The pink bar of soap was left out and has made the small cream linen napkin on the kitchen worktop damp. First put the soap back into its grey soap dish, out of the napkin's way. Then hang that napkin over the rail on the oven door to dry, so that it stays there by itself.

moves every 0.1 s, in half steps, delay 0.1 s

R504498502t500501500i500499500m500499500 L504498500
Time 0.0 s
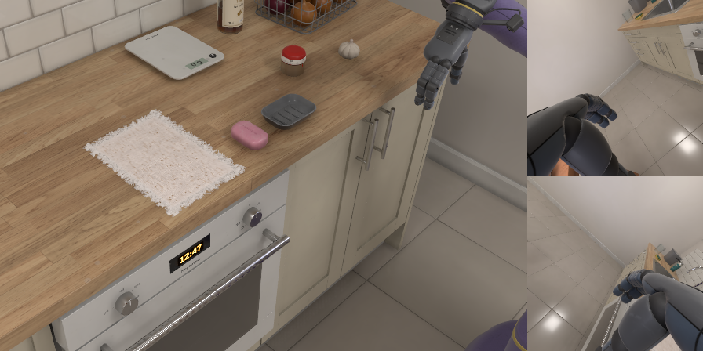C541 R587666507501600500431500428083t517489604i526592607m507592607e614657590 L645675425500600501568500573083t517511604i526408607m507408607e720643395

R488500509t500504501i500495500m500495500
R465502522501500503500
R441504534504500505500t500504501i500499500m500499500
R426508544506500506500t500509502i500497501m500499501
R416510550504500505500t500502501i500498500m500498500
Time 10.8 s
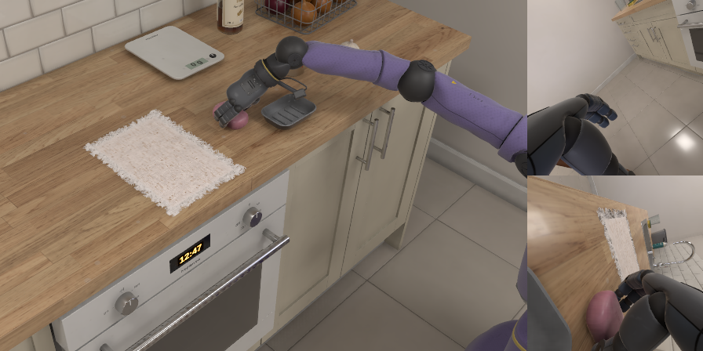C541 R493727566461585537431500428052t517506606i526573607m507573607e596701569 L645718425501600501568499573083t517511604i526408607m507408607e702697383

R507496499498502499500
R510496494491510495500i500492499
R513494489486520492500
R513494484482526490500
R513494484480526491500
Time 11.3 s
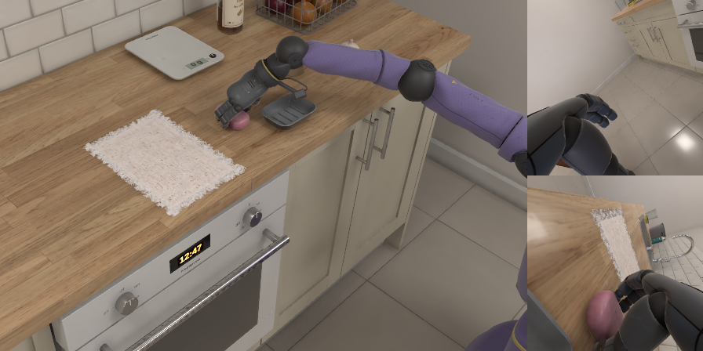C541 R494727564467588535426498433050t517506606i526572607m507572607e597700569 L645718425501600501568499573083t517511604i526408607m507408607e702697383

R515496485480526491500
R514496487480526491500
R514494487481526490500
R515496485481524490500
R515496485480524491500
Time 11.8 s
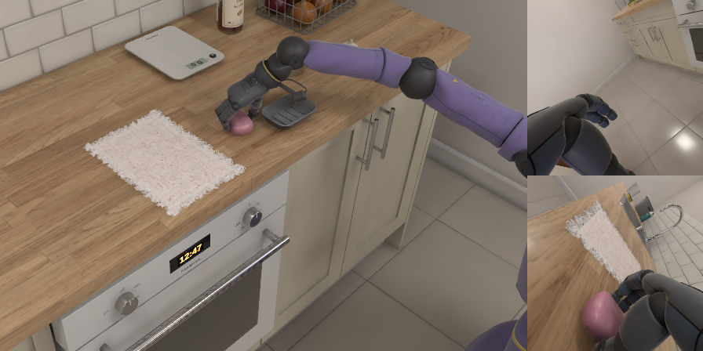C541 R497726560484596523410495456050t516506606i526572607m507572607e596698567 L645718425501600501568499573083t517511604i526408607m507408607e702697383

R514496487480526491500
R514496487481526490500
R515496485481526490500
R514498487480526491500
R513496489481524492500
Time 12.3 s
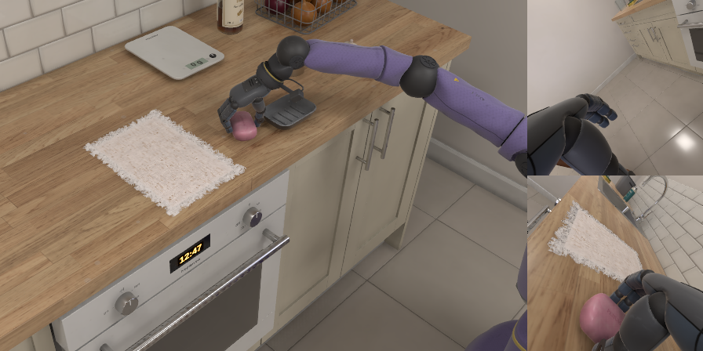C541 R500726556495600509403498477050t516506606i526572607m507572607e596697567 L645718425501600501568499573083t517511604i526408607m507408607e702697383

R511496492489514494500
hold
Rt502510500
hold
R504494500500502500500t502512499i500491498
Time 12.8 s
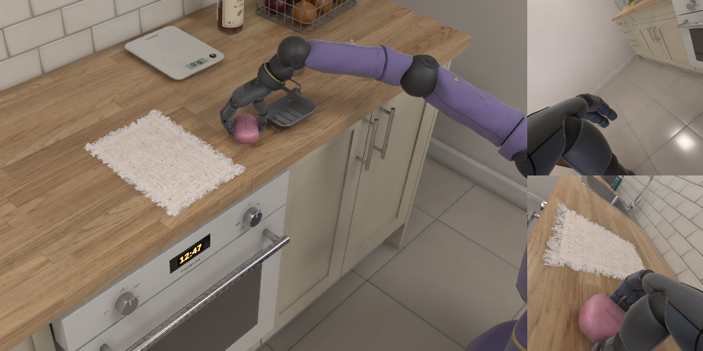C541 R501726554500600501401500488050t517506606i526572607m507572607e596696567 L645718425501600501568499573083t517511604i526408607m507408607e702697383

R504478500499506502500t501515499i500489498m500494499
R506460501499512502500t500516499
R512444504500520500500
R520442509500526500500
R532454517500532500500
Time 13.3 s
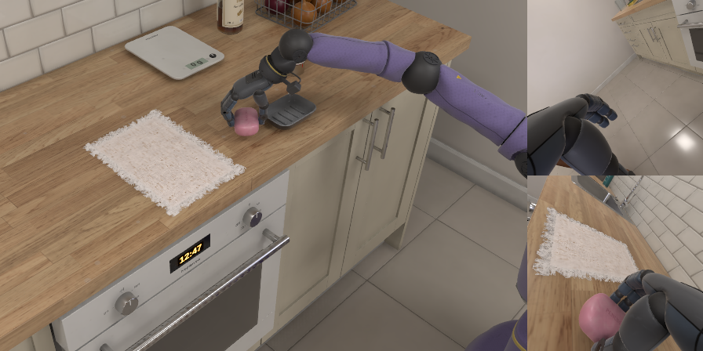C541 R502718555500600500400500500050t517506606i526572606m507572606e598691566 L645718425501600501568499573083t517511604i526408607m507408607e702697383

R539472524500534500500
R544486528500534500500
R547494530500534500500
R547496530499534502500e519520536
R547494530499534502500
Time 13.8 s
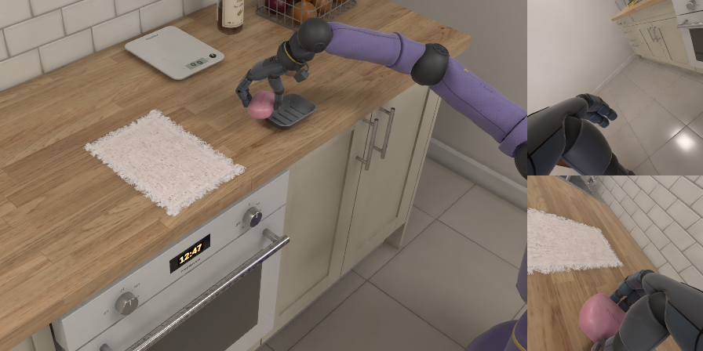C541 R511714561500600500404500528050t517506606i526572606m507572606e603693574 L645718425501600501568499573083t517511604i526408607m507408607e702697383

R549494531500534500500
R547496530500534500500
R546498529500534500500
R544502528500532500500
R534514521500528500500
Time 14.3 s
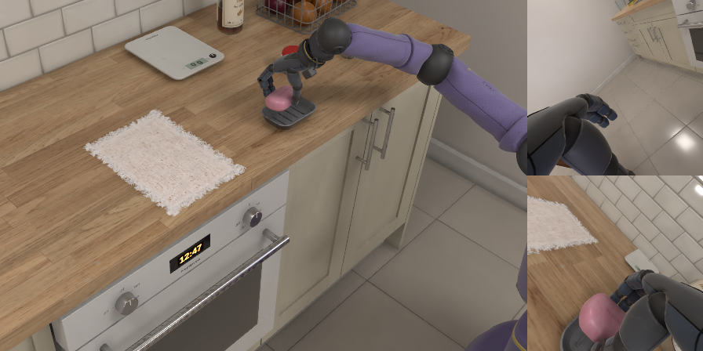C541 R523714569500600500419500559050t517506606i526572606m507572606e610697583 L645718425501600501568499573083t517511604i526408607m507408607e702697383

R523522512500522500500
R512518507
hold
R504496500500500500500
hold
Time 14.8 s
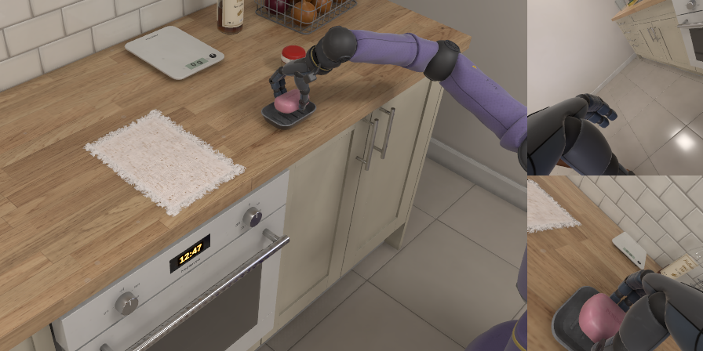C541 R527718572500600500427500569050t517506606i526572606m507572606e612697585 L645718425501600501568499573083t517511604i526408607m507408607e702697383

hold
R499500502
R497502501
R499506502
R502506501
R504506502
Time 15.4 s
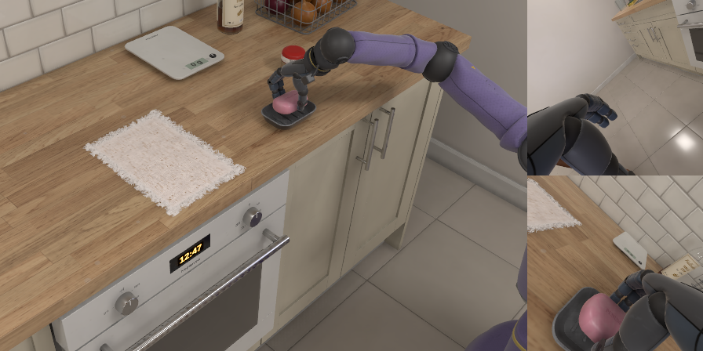C541 R526720572500600500428500569050t517506606i526572606m507572606e611697584 L645718425501600501568499573083t517511604i526408607m507408607e702697383

R504506500
R504506500
R503508499
R504508502
R504508500
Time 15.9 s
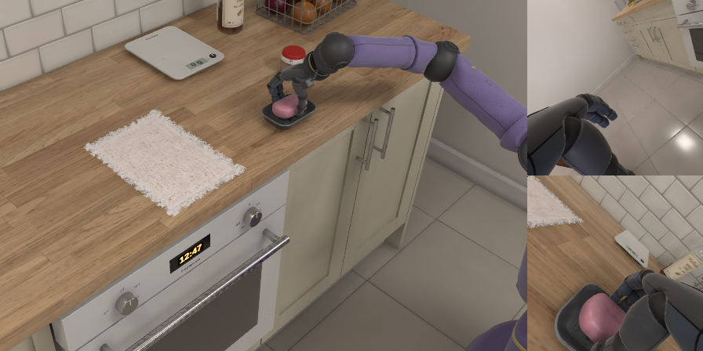C541 R525723572500600500428500569050t517506606i526572606m507572606e612698585 L645718425501600501568499573083t517511604i526408607m507408607e702697383

R504506500
R503506499
hold
hold
R503502499t500512499i500492499m500496500
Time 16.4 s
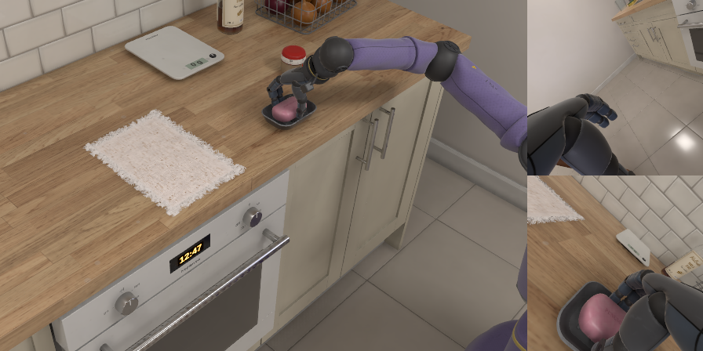C541 R525725572500600500428500569049t517506606i526571606m507571606e612698585 L645718425501600501568499573083t517511604i526408607m507408607e702697383

Rt500504500i500497500m500499500
Rt500499500i500501500m500501500
Rt500497500i500503500m500503500
Rt500497500i500503500m500503500
Rt500497500
Rt500496500
Rt500495500
Ri500503500m500503500
Rt500494500
Rt500493500
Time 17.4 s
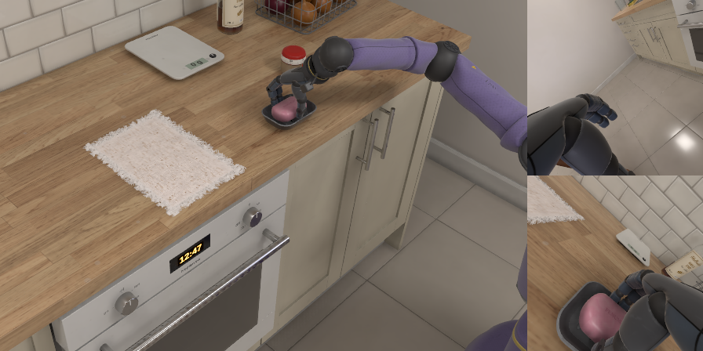C541 R525725572500600500428500569052t517506606i526574606m507574606e612698585 L645718425501600501568499573083t517511604i526408607m507408607e702697383

Ri500504500m500504500
R504500500t500492499
R504498500t500491499
R504494500t500490499i500504500m500505500
R503478499t500489498i500505500
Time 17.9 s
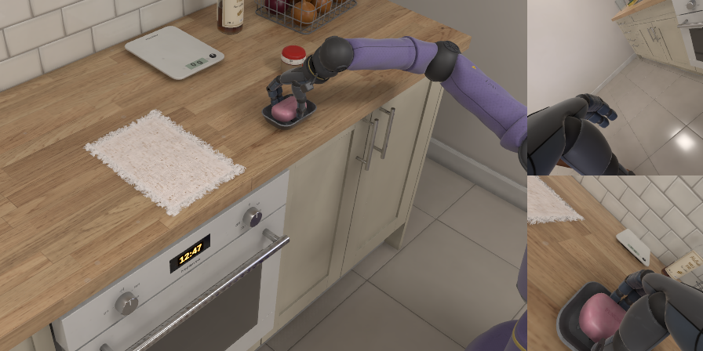C541 R526724572500600500428500569053t517505607i526574606m507574606e612698585 L645718425501600501568499573083t517511604i526408607m507408607e702697383

R501462498
R496446491499498502500t500497499e479496480
R488440480495498504500t500503501i500497500m500498500e479478472
R472456460492494507500t500506500i500499500m500499500e475476466
R458478443488490509500t500506501i500497500m500498500
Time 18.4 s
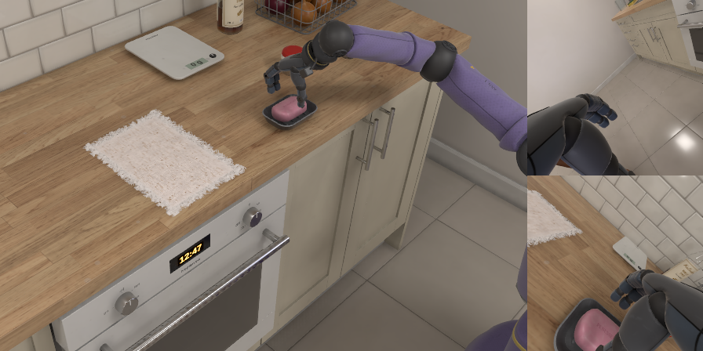C541 R522713567497600497426500567062t517499606i526577606m507577606e608694580 L645718425500600501568499573083t517511604i526408607m507408607e702697383

R449494434485488510500t500501500i500500501
R449498431484488512500t500502500i500500501
R455496439485490510500i500501500
R467496452488492509500
R481496472
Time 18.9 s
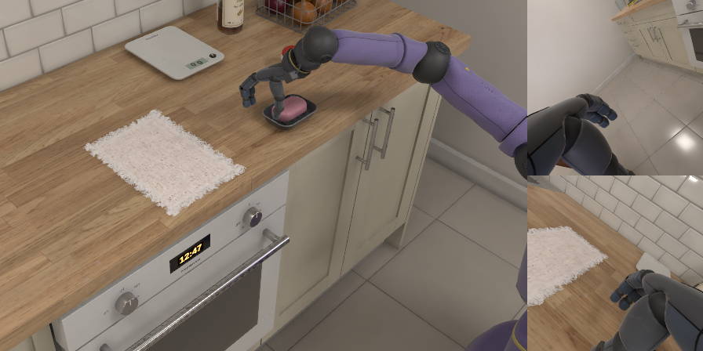C541 R509712552490598485420502561058t517503606i526577607m507577607e602690571 L645718425501600501568499573083t517511604i526408607m507408607e702697383

R495498488496498503500
hold
hold
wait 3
R504496505
hold
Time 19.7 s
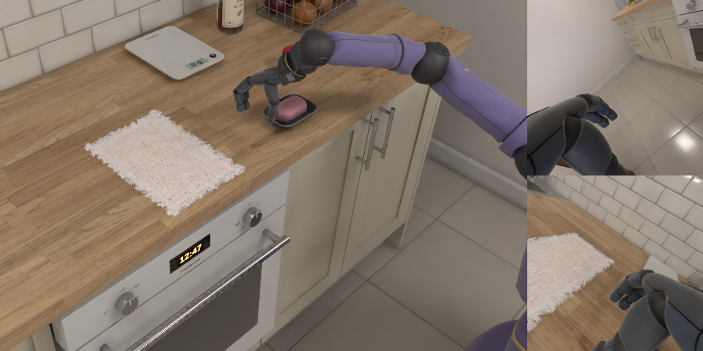C541 R507712549489598482419502559058t517504606i526577606m507577606e601689569 L645718425501600501568499573083t517511604i526408607m507408607e702697383

hold
hold
R488504480498498504500t499499500i500501500m500501500
R471514457493494508500
R456522438492492511500
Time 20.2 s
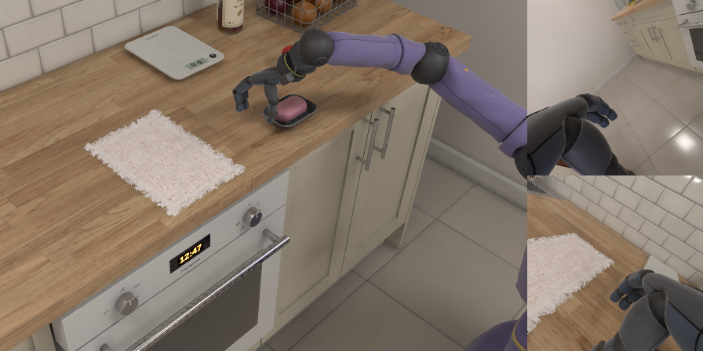C541 R505713547487597481419501558058t517503606i526577606m507577606e599689566 L645718425501600501568499573083t517511604i526408607m507408607e702697383

R450526429489492512500
R449528427489492512500
R451526430489492512500
R459522441490492510500
R469522456493494510500
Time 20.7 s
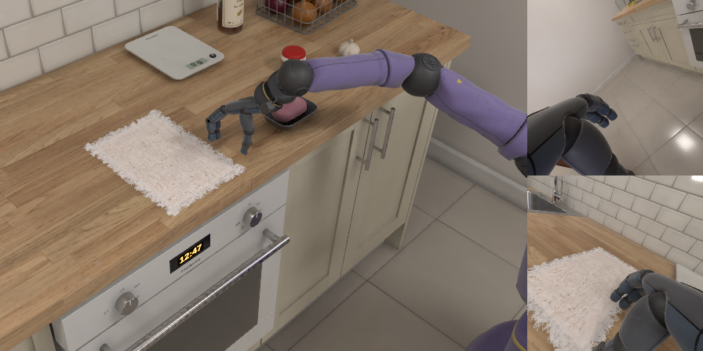C541 R490721528479593471415497552059t517503606i526578606m507578606e591690551 L645718425501600501568499573083t517511604i526408607m507408607e702697383

R479524471494496506500
R490524481495498504500
R498514492
hold
R504496500
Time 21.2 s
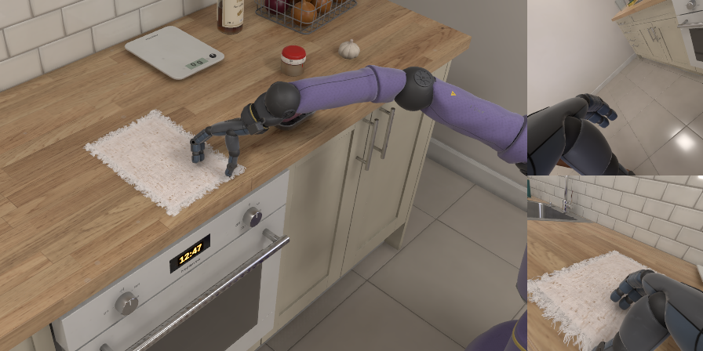C541 R485726522476591467414496550059t517503606i526578606m507578606e589692548 L645718425501600501568499573083t517511604i526408607m507408607e702697383

hold
hold
R506500501
R506506501
R506508501
R504508500
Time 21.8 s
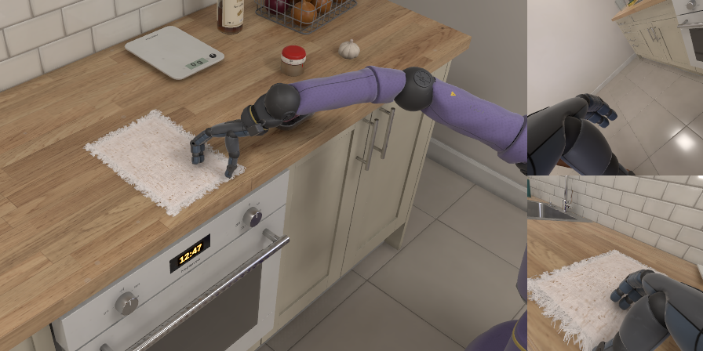C541 R485728522476591467414495550059t517503606i526578606m507578606e589693548 L645718425501600501568499573083t517511604i526408607m507408607e702697383

R504512500
R504496500t500499500
hold
hold
hold
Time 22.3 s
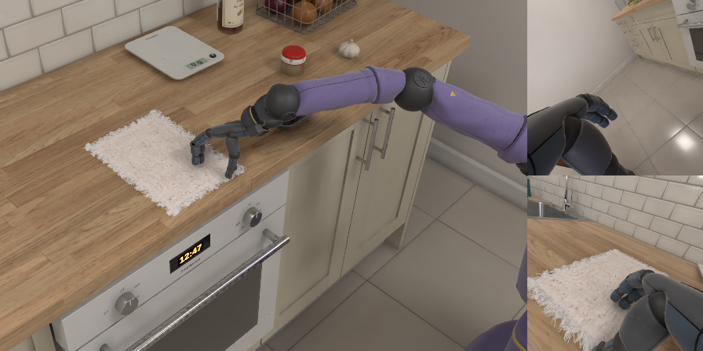C541 R485728522476591467414496550060t517503606i526578606m507578606e589693548 L645718425501600501568499573083t517511604i526408607m507408607e702697383

hold
hold
R505498503
R509502512506494497500
R515504522513490493500
R518506530519488490500
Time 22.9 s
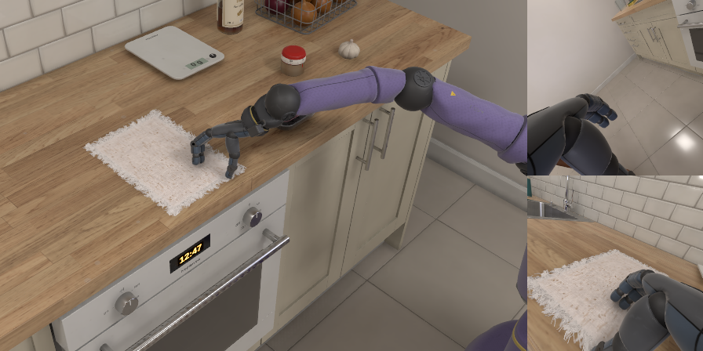C541 R486728522477592468413495548060t518502606i526578606m507578606e589693548 L645718425501600501568499573083t517511604i526408607m507408607e702697383

R520504534522486489500
R520502534523484487500t496500499
R520502534525484488500
R520500531525484488500t495501499
R521498532525484488500t495501500
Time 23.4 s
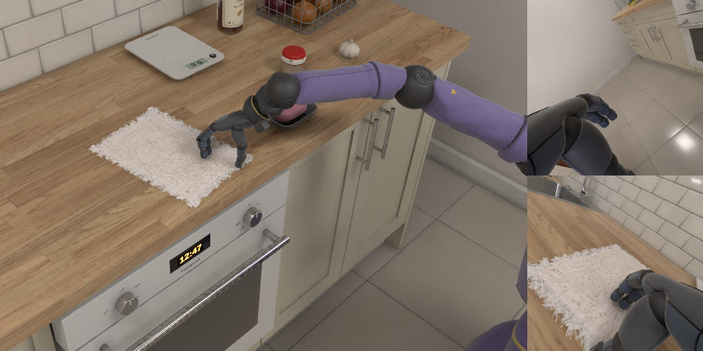C541 R490728530490598483407497536061t519502605i526578606m507578606e590692550 L645718425501600501568499573083t517511604i526408607m507408607e702697383

R521496529522484489500
R518496526519486490500t498501501
R512494516512492495500t501500501
Rt502500500
R506496501
